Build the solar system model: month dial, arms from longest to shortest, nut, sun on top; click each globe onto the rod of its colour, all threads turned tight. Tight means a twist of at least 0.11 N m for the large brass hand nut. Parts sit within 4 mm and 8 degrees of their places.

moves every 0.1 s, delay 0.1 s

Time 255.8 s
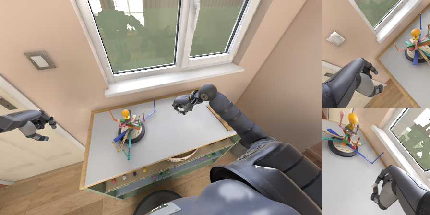C546 R522618358499600502426498567002t518534606i518557608m506545562r490543556l478541551e598608305 L396591307500600502511502401020t515478625i515428626m506457574r490460566l479461560e370578216 E474546

R447488489
R447489490
R447490490
R448492489
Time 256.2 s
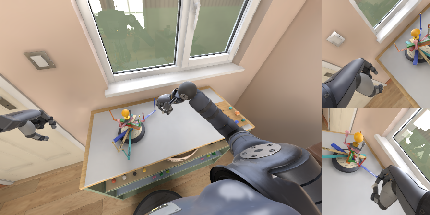C546 R502614354499600502426498567002t518534606i518557608m506545562r490543556l478541551e583611315 L396591307500600502511502401020t515478625i515428626m506457574r490460566l479461560e370578216 E474546

R450495490
R456498491
R468501493
R480503495
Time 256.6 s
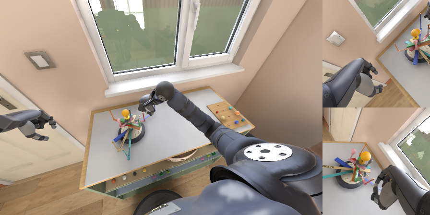C546 R481611349499600502426498567002t518534606i518557608m506545562r490543556l478541551e563612322 L396591307500600502511502401020t515478625i515428626m506457574r490460566l479461560e371578216 E474546

R491502498
hold
hold
hold
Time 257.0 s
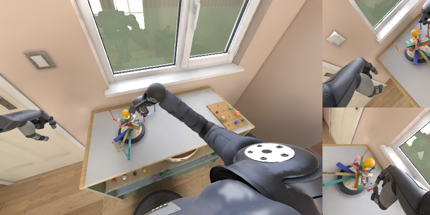C546 R475612348499600502426498567002t518534606i518557608m506545562r490543556l478541551e557612322 L396591307500600502511502401020t515478625i515428626m506457574r490460566l479461560e370578216 E474546

hold
R495501502
R491502503
R492502503
R495503502
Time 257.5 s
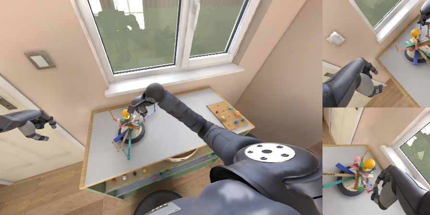C546 R473613349499600501426498567002t518534606i518557608m506545562r490543556l478541551e556612322 L396591307500600502511502401020t515478625i515428626m506457574r490460566l479461560e370578216 E474546

R498504501
R501504500
R503505500
R504506500
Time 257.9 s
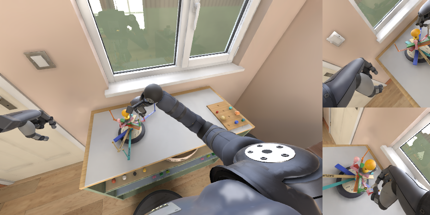C546 R472614349498600502426498567002t518534606i518557608m506545562r490543556l478541551e556613322 L396591307500600502511502401020t515478625i515428626m506457574r490460566l479461560e370578216 E474546

hold
hold
hold
R498499500
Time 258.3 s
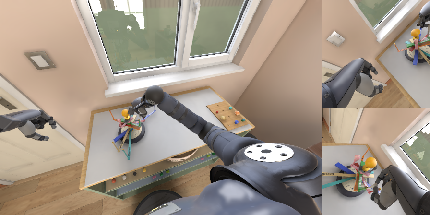C546 R473616349498600502426498567002t518534606i518557608m506545562r490543556l478541551e557614321 L396591307500600502511502401020t515478625i515428626m506457574r490460566l479461560e370578216 E474546

R497497500t500505498i501494497
Rt500502499i500498499
R499499499t500499500i500501500
Rt500498500i500502500
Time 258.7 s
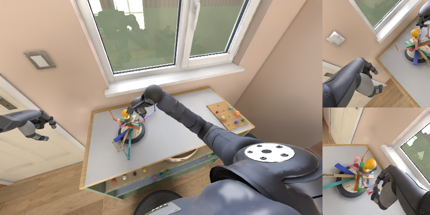C546 R472615349498600502426498567002t517534606i518557608m506545562r490543556l478541551e556613322 L396591307500600502511502401020t515478625i515428626m506457574r490460566l479461560e370578216 E474546

Rt500497500i500503500
hold
hold
R500496500t500501500i499502500m500499504r500499502l500499502
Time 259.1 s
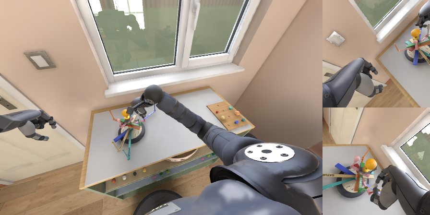C546 R472615349498600502426498567007t517531606i518560608m506545562r490543556l478541551e556613322 L396591307500600502511502401020t515478625i515428626m506457574r490460566l479461560e370578216 E474546

R500492500t500504500i500495499m500499512r500497511l501498509
R500492500t500505500r500497510
R500495500t500505500i501494500
R500497500i501495500
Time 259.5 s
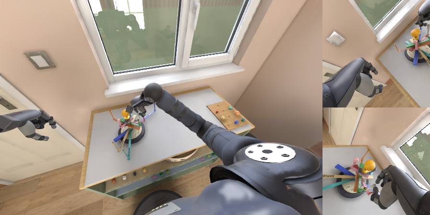C546 R472612349498600502426498567000t517535606i518557608m506543573r490540565l479539559e555612323 L396591307500600502511502401020t515478625i515428626m506457574r490460566l479461560e370578216 E474546

Ri501495500
Rt500501500
Rt500502500
Rt500504500
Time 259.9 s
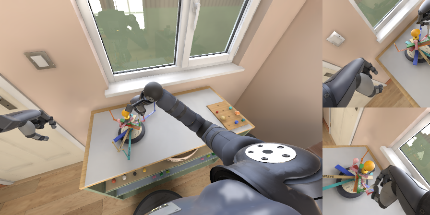C546 R472612349498600502426498567000t517537607i519552608m506544574r490540566l479539560e555612323 L396591307500600502511502401020t515478625i515428626m506457574r490460566l479461560e370578216 E474546

R502504500t500504500
R504508500t500505500
R505510500t500502498i500497498m500500499r500500499l500500499
R503512500t501506496i501492495m500500497r500500497l500500498
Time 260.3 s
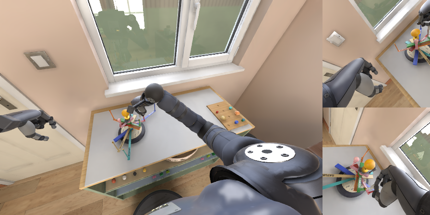C546 R473614349498600502426497567000t517541606i519552608m506544574r490540566l479539560e556613322 L396591307500600502511502401020t515478625i515428626m506457574r490460566l479461560e370578216 E474546

R502516501500500499500t503515490i503484489l500500497
R502518501t504523484i505478483m500500497r500500497
R501517500t505524483i505477483m500500497r500500497l501500498
R501515500m500500497r500500497l501501498
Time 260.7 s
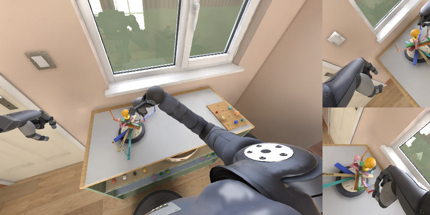C546 R473615350497600503426496567000t517541604i520551605m506544571r490540562l479539557e558614322 L396591308500600503511502401020t515478625i515428626m506457574r490460566l479461560e370578217 E474546

R500507500m500500497r500500497l501501498
R499499501t505523484i505478484l500500498
R497494501t503517489i503485489m500499500r499500500l501500500
R496490500t501503497i500499497m500500502r500500502l500500502
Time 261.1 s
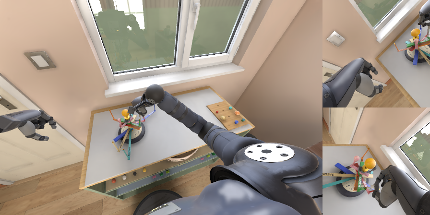C546 R473614349498600502426497567000t517541605i520550607m506544567r490540559l479540554e557613322 L396591307500600502511502401020t515478625i515428626m506457574r490460566l479461560e371578216 E474546

R497491499t501493501i499510501r500501505l500500503
Rt500492501i498511501m500500502l500500503
Rm500500502r500501503
Rt500496501m500500502r500500502l500500502
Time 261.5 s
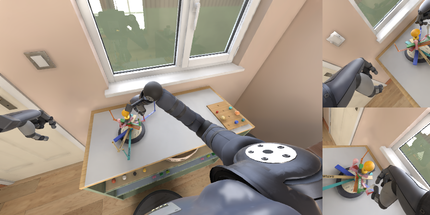C546 R472611349499600502426498567003t517534606i518560607m506544570r490541564l479540558e554612323 L396590307500600502511502401020t515478625i515428626m506457574r490460566l479461560e370578216 E474546

R502500501m500500502
R510500501m500500502l500499501
R520499502m500500502
R534501503500502500500m500500502
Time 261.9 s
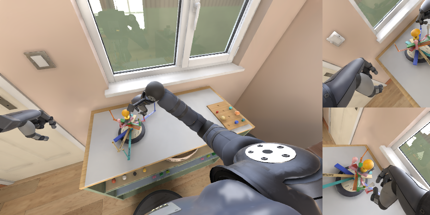C546 R475611350499600502426498567005t518533607i518562608m506543572r490541566l479539559e556612323 L397591307500600502511502401020t515478625i515428626m506457574r490460566l479461560e371578216 E474546

R545505505500504500500t500495500i500504500
R551507505500506500500t499491501i499508500
R553508505500508500500
R553508505500509500500t499496500
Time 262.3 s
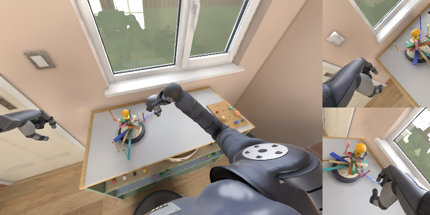C546 R497614352499600502432497573016t517525607i517568608m506543574r490541566l478539559e578612316 L396591307500600502511502401020t515478625i515428626m506457574r490460566l479461560e370578216 E474546

R552509506500510500500t500499499
R552509506499511500500
R552509505499511499500e541492469
R552509505500510499500e537492466
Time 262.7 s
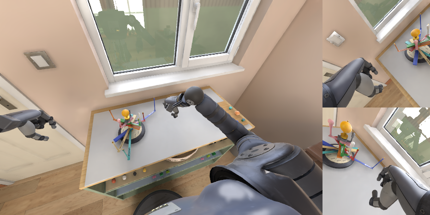C546 R517617354498600502443498582018t517524606i517570608m506543574r490541566l478539559e594610308 L396591307500600502511502401020t515478625i515428626m506457574r490460566l479461560e370578216 E474546

R552510505500510500500
R552509505500511500500
R552509506500511499500
R552509506500510499500
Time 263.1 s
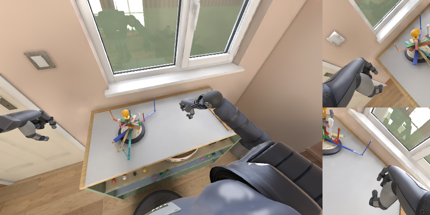C546 R539621357498600502456497590018t517524606i517570608m506543574r490541566l478539559e609607292 L396591307500600502511502401020t515478625i515428626m506457574r490460566l479461560e370578216 E474546

R553510506500510499500
R552509505500511499500
R552509505500511499500
R552509505500511500500
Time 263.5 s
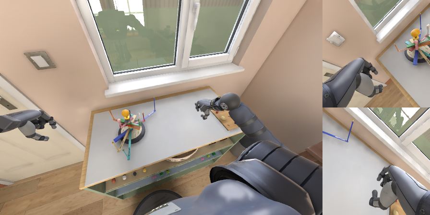C546 R562625359499600502471498596018t517524606i517570608m506543574r490541566l478539559e614607277 L396591307500600502511502401020t515478625i515428626m506457574r490460566l479461560e370578216 E474546

R552510505500511500500
R552509505500510499500
R552509506500510499500
R552509506500511500500
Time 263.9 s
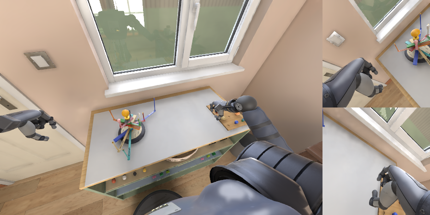C546 R585629362499600502486498599018t517524606i517570608m506543574r490541566l478539559e614608267 L396591307500600502511502401020t515478625i515428626m506457574r490460566l479461560e370578216 E474546

R552509505500511500500
R552509505500510499500
R552510505500510499500
R552511505500511499500
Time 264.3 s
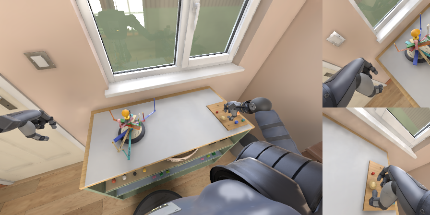C546 R608633364500600502502498600018t517524606i517570608m506543574r490541566l478539559e614608263 L396591307500600502511502401020t515478625i515428626m506457574r490460566l479461560e370578216 E474546

R551511505500511500500
R551512506500510500500
R549515505500508499500
R545518505500506499500
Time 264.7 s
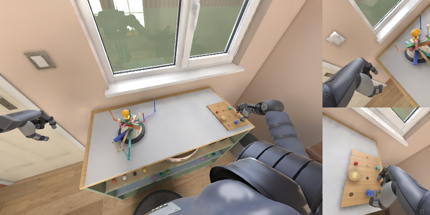C546 R633639367500600502518499598018t517524606i517570608m506543574r490541566l478539559e615607265 L396591307500600502511502401020t515478625i515428626m506457574r490460566l479461560e370578216 E474546

R538520504
R523519503501502499500
R510516502
R503509500500500499500
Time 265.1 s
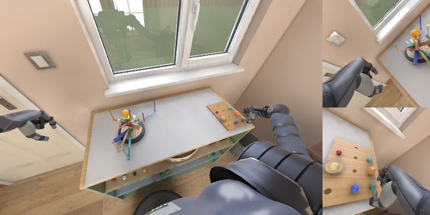C546 R644648368500600502522498598018t517524606i517570608m506543574r490541566l478539559e615607268 L396591307500600502511502401020t515478625i515428626m506457574r490460566l479461560e370578216 E474546

hold
hold
R500504501
R500509501
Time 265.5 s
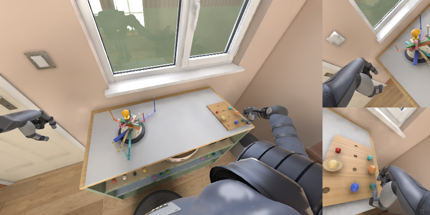C546 R644648368501600502522498598018t517524606i517570608m506543574r490541566l478539559e615607268 L396591307500600502511502401020t515478625i515428626m506457574r490460566l479461560e370578216 E474546

R500511501
R500509500
R500505500
hold
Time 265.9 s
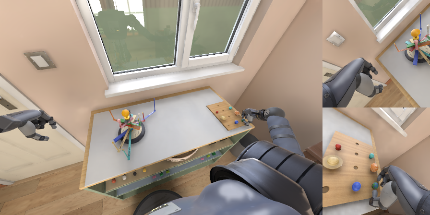C546 R644652368501600502522498598018t517524606i517570608m506543574r490541566l478539559e614608269 L396591307500600502511502401020t515478625i515428626m506457574r490460566l479461560e370578216 E474546

hold
Rt501504500i501496500
Rt501505500i501495500
Ri500495500
Ri500495500
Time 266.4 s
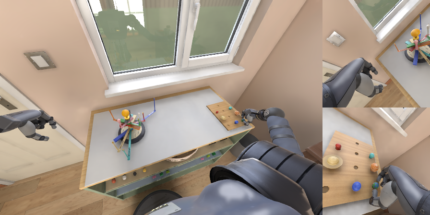C546 R644653368501600502522498598013t517527606i518567608m506543574r490541566l478539559e614608269 L396591307500600502511502401020t515478625i515428626m506457574r490460566l479461560e370578216 E474546

Rt500501500i501495500
Rt500502500i501495500
Rt500503500i501495500
Rt500499500i500499500
